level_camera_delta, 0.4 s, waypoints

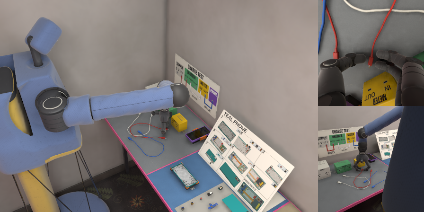R 35 1442 1590, 0 100 4, 11 -5 99, 23, tips 0 -23 159, 15 22 160, -15 22 160. Camera 1447, 0 62 79, 100 0 0

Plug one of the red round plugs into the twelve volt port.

R500502500500500500501t500500500i500500500m500500500
